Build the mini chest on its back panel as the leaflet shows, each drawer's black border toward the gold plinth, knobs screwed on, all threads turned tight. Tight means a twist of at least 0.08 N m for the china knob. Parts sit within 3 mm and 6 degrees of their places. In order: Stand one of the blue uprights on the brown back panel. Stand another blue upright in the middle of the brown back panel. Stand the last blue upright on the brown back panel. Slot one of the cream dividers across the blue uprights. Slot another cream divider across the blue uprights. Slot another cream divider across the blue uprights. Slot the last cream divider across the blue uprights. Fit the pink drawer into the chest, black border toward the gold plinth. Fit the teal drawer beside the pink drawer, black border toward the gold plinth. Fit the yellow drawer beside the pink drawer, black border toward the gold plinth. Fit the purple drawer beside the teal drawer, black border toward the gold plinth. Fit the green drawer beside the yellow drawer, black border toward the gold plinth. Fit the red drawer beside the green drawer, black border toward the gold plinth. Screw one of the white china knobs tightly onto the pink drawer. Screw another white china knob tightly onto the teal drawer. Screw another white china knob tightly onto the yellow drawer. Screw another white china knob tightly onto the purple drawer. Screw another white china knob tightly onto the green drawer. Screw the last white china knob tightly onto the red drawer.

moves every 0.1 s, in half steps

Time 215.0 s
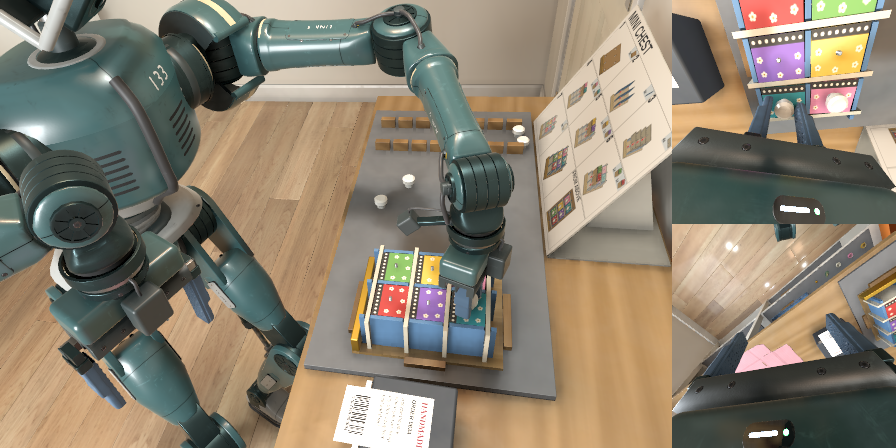C544 R442618327499600500560500580110e376575293 L531656367500600500553500585031e517589439

L500498500498382502500
L500498500498382500500
L500500500500382500500e498488502
L500500500500382502500
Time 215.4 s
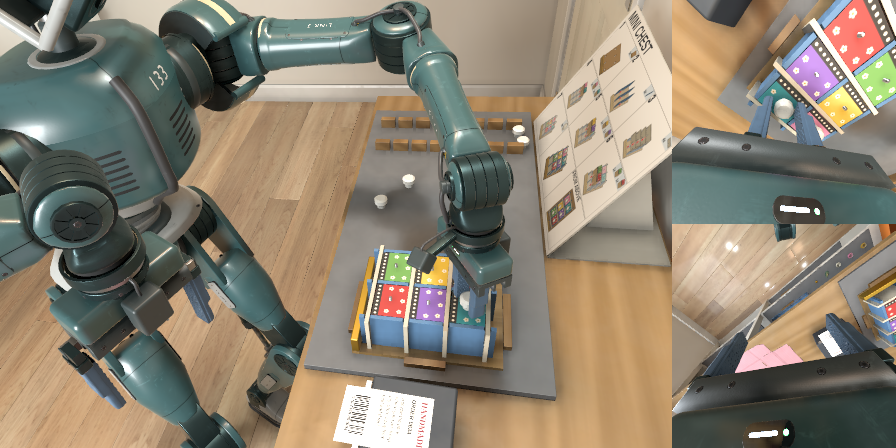C544 R442618327499600500560500580110e376575293 L531656367500600499458501591031e517588439

L500500500500382502500
L500500500498382502500
L500500500498382502500
L500500500500382502500
